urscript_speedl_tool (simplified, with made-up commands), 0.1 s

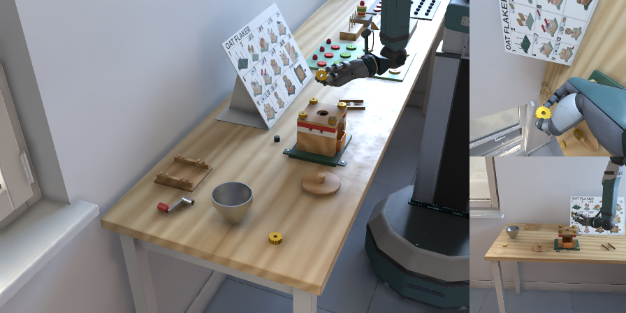R 218 632 1375, -67 -34 -66, -63 73 26, 14, tips 15 26 124, 15 65 126, 7 45 63. Base. Camera 849, -3 54 84, 100 5 0

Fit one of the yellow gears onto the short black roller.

speedl(in_tool([0.000, 0.000, 0.000, 0.00, 0.00, 0.00]), a=5)
rq_move(255)
set_thumb([0.000, 0.000, 0.000])
set_index([0.000, 0.000, 0.000])
set_middle([0.000, 0.000, 0.000])
set_base([-0.202, 0.000, -0.01])
